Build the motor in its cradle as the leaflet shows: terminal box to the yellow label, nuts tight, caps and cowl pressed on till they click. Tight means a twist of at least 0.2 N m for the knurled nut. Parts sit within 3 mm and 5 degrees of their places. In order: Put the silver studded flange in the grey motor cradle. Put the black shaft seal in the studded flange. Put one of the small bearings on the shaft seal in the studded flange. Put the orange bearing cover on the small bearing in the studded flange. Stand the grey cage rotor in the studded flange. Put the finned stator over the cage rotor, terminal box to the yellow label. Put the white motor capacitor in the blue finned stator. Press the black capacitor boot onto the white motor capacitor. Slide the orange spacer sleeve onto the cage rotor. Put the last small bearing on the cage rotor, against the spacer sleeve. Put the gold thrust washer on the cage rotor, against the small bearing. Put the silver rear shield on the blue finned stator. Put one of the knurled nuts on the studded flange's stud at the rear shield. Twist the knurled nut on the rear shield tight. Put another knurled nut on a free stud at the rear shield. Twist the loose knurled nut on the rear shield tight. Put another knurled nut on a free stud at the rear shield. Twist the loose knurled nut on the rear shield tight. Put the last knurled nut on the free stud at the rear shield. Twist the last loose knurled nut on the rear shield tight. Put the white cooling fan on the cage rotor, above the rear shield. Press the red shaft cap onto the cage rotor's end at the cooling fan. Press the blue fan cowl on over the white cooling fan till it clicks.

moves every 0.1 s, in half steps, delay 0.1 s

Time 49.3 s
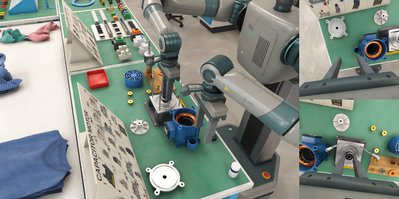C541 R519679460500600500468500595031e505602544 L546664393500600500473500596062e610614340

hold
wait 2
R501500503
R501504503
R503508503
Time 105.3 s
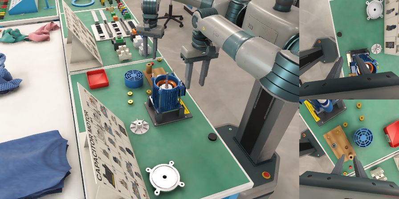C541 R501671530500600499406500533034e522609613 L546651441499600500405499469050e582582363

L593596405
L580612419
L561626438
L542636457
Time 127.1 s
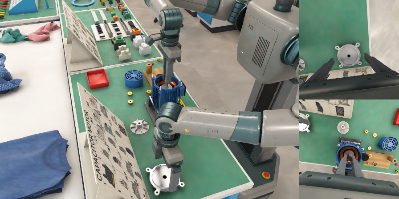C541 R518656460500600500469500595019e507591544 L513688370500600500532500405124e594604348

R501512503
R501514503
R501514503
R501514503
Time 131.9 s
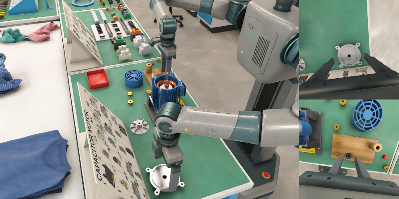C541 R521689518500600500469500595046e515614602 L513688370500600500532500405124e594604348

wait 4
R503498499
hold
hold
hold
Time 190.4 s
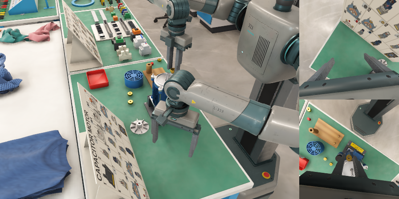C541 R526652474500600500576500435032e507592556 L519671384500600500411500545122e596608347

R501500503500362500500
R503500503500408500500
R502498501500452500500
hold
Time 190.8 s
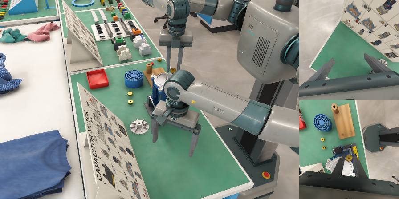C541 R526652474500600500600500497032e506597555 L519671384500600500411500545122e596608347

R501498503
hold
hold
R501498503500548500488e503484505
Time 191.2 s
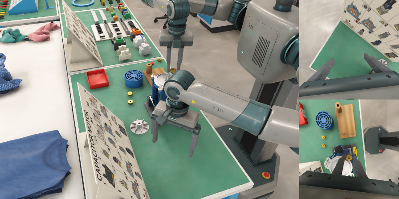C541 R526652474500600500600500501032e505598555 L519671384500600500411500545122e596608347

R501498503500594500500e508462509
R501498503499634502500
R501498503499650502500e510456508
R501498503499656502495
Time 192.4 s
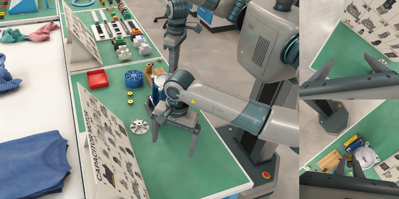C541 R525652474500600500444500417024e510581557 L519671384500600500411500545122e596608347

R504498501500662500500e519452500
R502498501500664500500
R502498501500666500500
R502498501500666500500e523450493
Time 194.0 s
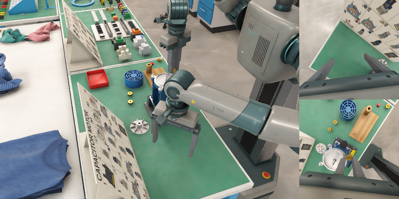C541 R526652474500600500582500557023e530546550 L519671384500600500411500545122e596608347

hold
hold
hold
hold
R501496503500450500515e481520506
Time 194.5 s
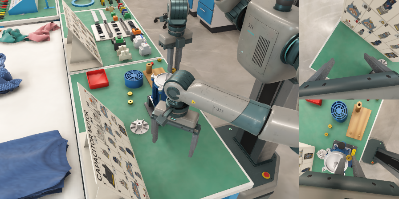C541 R526652474500600500589500545023e532544549 L519671384500600500411500545122e596608347

R502496501500400500508
R501498503500358500500
R501500503500342500500e445568526
R501500504500338500500
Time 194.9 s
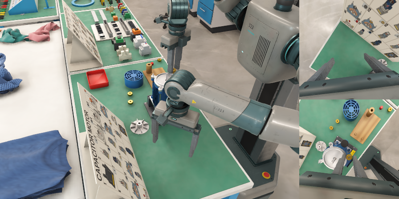C541 R526652474500600500565500576031e528548551 L520670384499600500411499545122e596608347

R501500503500336500500e453566520
R503500503500334500500
R501498503500334500500e460564514
R501498503500334500500
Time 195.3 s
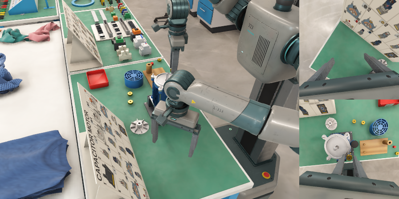C541 R526652474500600500483500598031e521558555 L519671384500600500411500545122e596608347

R501498503500334500500e468560508
R501500503500334500500
R501500503500334500500e473556504
R501500503500334500500
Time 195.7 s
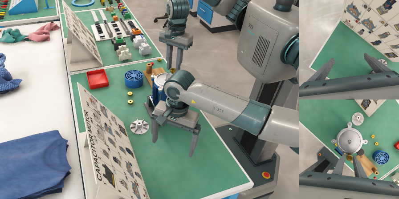C541 R526652474500600500412500548031e516568557 L519671384500600500411500545122e596608347

R501498503500334500500e477550501
R501498503500336500500
R501498503500340500500
R501500503500342500500e482548496
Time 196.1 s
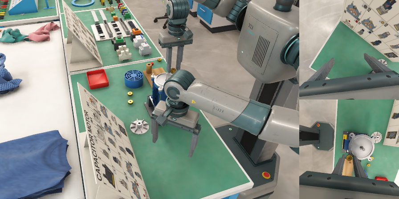C541 R526652474500600500408500461031e512576558 L519670384500600500411500545122e596608347

R501500503500342500500
R501498503500342500500e486540497
R501498503500342500500
R501498503499342502500
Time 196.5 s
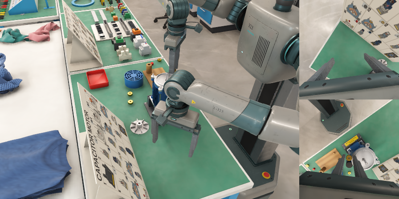C541 R526652474500600500469501405031e509583557 L519671384500600500411500545122e596608347

R501500503500342500500e487542496
R501500503500342500500
R501498503500342500500e491534495
R502500501500342500500
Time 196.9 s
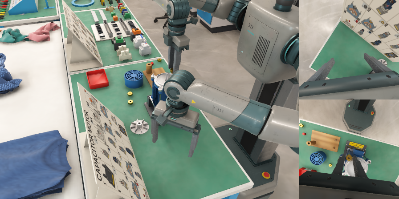C541 R526652474500600501551501414031e507589557 L519671384500600500411500545122e596608347

R501498503500340500500
R501500503500362500500
R501498503500408500500e494524498
R503498503500452500500
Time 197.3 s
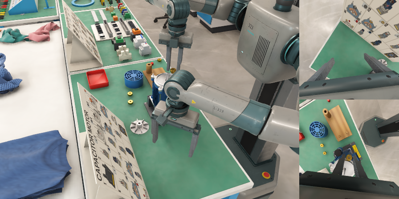C541 R525652474499600500598501480031e506595556 L519671384500600500411500545122e596608347

hold
hold
hold
hold
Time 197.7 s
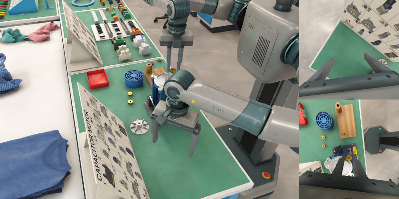C541 R526652474499600500600501501031e506596556 L519671384500600500411500545122e596608347

R501500503500548500468
R501498503500596500500e504478506
R502498501498634499500
R502498501498650499500
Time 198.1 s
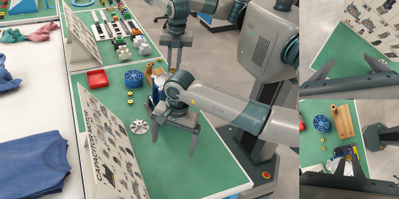C541 R526652474499600500599501483024e506595556 L519671384500600500411500545122e596608347

R502498501500656500500e507470504
R501498503500658500500
R502498501500658500500e511460506
R502498501500658500500
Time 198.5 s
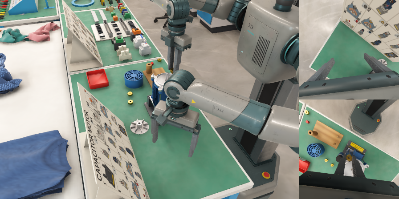C541 R526652474500600500555500416023e507589557 L519670384500600500411500545122e596608347

R502498501500658500500
R502498501499658502500e512462502
R502498501499658502500
R502498501499658502500e515458501
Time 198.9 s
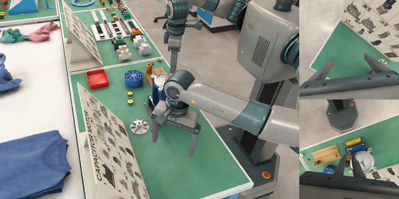C541 R526652474500600500473500404023e509583557 L519671384500600500411500545122e596608347

R502498501500660500500
R502498501500664500500e519454500
R501498503500666500500
R501498503500668500500
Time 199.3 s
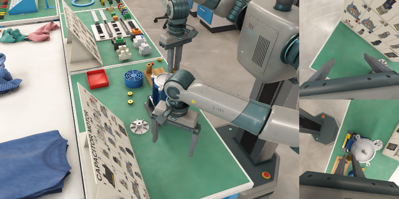C541 R526652474500600500410500457024e512576557 L519671384500600500411500545122e596608347

R501498504500668500500e522450497
R503498505500668500500
R503498503500670500500e528444492
R503496503499668502500
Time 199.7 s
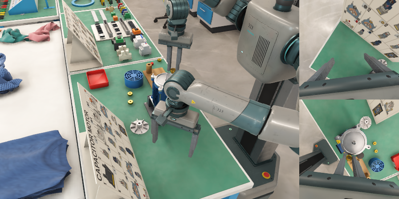C541 R525652474500600500410500543024e515568557 L519671384500600500411500545122e596608347

R502496501499646502500
R502496501499600502500
hold
R502496501498522499500
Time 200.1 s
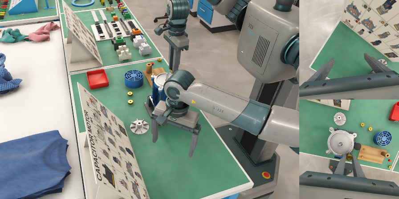C541 R526652474500600501467499594024e520561555 L519671384500600500411500545122e596608347

hold
hold
hold
R502496501500502500515
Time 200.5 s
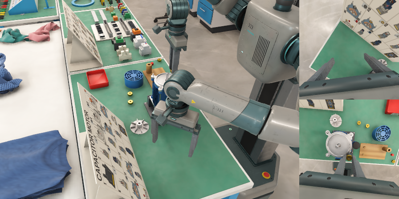C541 R526652474500600500476500597023e520560555 L519671384500600500411500545122e596608347

hold
hold
hold
R501498504
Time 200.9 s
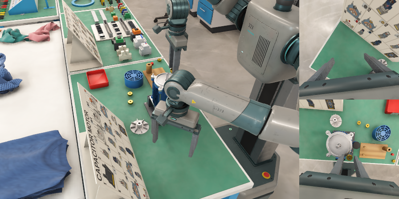C541 R526652474500600500476500597038e520560555 L519671384500600500411500545122e596608347

R501494504
R499484504e506492502
R495466503
R477454501500492500500
R448448499500478500500
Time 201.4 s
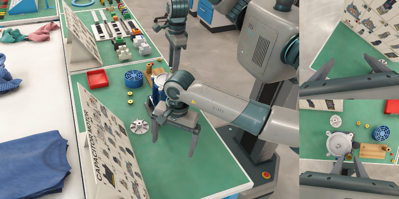C541 R525650474500600500476500597038e521559556 L519671384500600500411500545122e596608347

R410458497500454500500
R376474499500428500500e468554502
R353496497500408500500e458572492
R345522497499394502500e455584483
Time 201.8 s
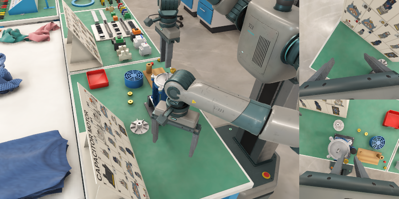C541 R514643473500600500458500591038e519562557 L520670384499600500411499545122e596608347

R351550497499386502500e453594476
R368584498499384502500e454604472
R389616499499390502500e456612473
R414644499499406502500e462612475
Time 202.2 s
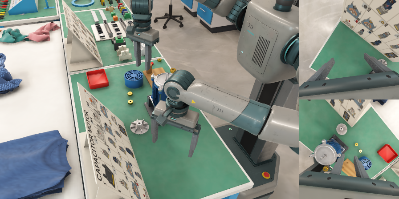C541 R491649473501600500415501552038e512575555 L519671384500600500411500545122e596608347

R437660500499428504500e467610478
R460662501499454504500e473604480
R477650501e480592485
R489624501e486572485
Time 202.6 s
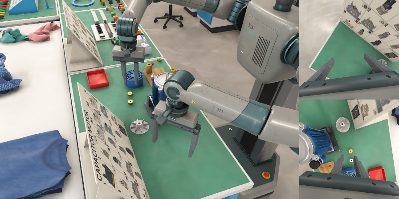C541 R478672472501600500401501511038e507592552 L519671384500600500411500545122e596608346

R496590501e491554489
R499552502
R501524503
hold
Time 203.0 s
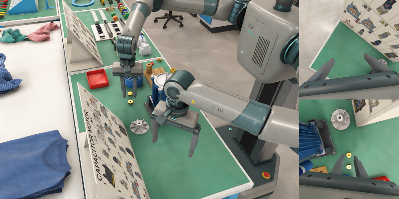C541 R477689472500600500400500507038e505601550 L519671384500600500411500545122e596608346

R501502503
hold
hold
hold
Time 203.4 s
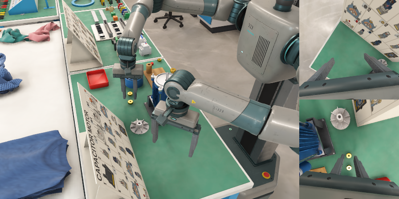C541 R477690472500600500400500507038e505602551 L519671384500600500411500545122e596608346

R503516503
R503534503
R503546503
R503542503
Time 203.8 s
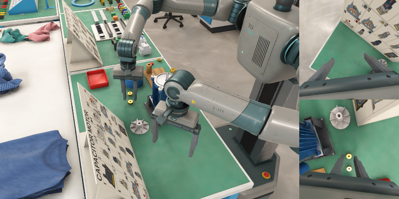C541 R477693472500600500400500507038e505603551 L519671384500600500411500545122e596608346

R501528503
R501514503
hold
hold
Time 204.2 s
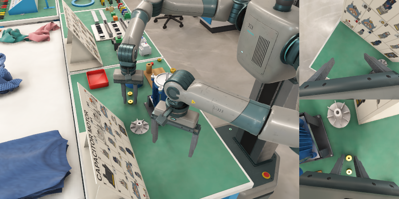C541 R477698472500600500400500507038e504606550 L519671384500600500411500545122e596608346

hold
hold
R501498503500500500482
hold
hold
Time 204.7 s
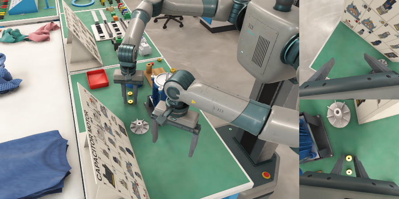C541 R477698472500600500400500507024e504607550 L519671384500600500411500545122e596608346

hold
R502498501500500500495
R502496501
R502486501
R504466501
R504434499e504464499
